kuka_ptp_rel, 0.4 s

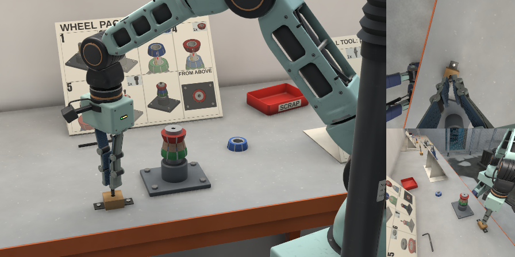R joints -39 33 -6 90 4 57 -79, 472 307 67, 1 0 -100, 94 35 1, 11. Torso joints 305. Camera -646 710 734, 80 -43 -43, -47 -88 -1

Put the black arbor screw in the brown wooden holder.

PTP_REL {A1 0.11, A2 0.82, A3 0.18, A4 0.49, A5 0.03, A6 -1.31, A7 -0.01}
GRIP(0.0)
